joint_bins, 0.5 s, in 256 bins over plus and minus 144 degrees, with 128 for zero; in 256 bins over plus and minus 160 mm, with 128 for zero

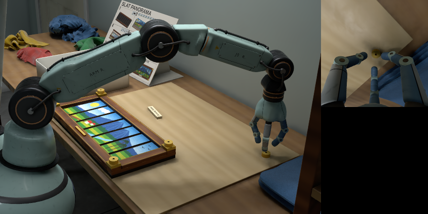R joints 27 49 51 6 72 53, 569 -295 856, -1 1 -100, 15 -99 -1, 39, tips 0 -28 147, 23 13 146, -24 13 147. Torso joints 177. Base. Camera -397 -1140 1561, 51 75 -43, 83 -55 2

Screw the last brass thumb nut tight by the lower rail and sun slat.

128 128 127 128 128 128 70 128 128 128 128 128 128 128 128 128 128 128 128 128
